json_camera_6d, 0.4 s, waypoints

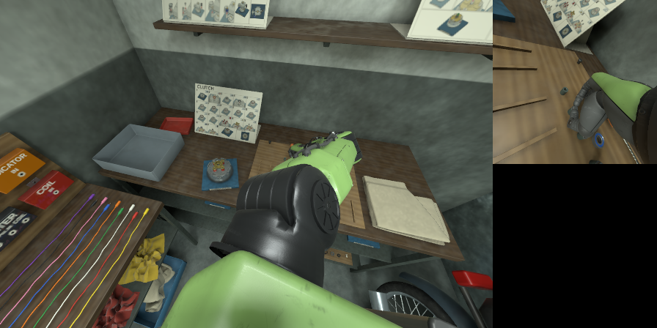R 270 -24 944, 0 62 78, -47 -69 55, 2, tips 18 33 106, 19 56 109, 7 44 68, -10 41 59. Base. Head -66 52. Camera 752, 0 -61 -79
{"arm": {"position": [0.270, -0.024, 0.944], "rotation": [-0.881, 0.370, -0.295, -0.473, -0.692, 0.545], "gripper": 0.002, "thumb": [0.018, 0.033, 0.106], "index": [0.019, 0.056, 0.109], "middle": [0.007, 0.044, 0.068], "ring": [-0.010, 0.041, 0.059]}, "base": [0.000, 0.000, 0.000], "head": [-1.153, 0.909]}

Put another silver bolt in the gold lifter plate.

{"arm": {"position": [0.271, -0.035, 0.931], "rotation": [-0.852, 0.398, -0.340, -0.523, -0.650, 0.550], "gripper": 0.000, "thumb": [0.018, 0.035, 0.105], "index": [0.020, 0.051, 0.105], "middle": [0.007, 0.044, 0.063], "ring": [-0.010, 0.042, 0.056]}, "base": [0.000, 0.000, 0.000], "head": [-1.152, 0.909]}
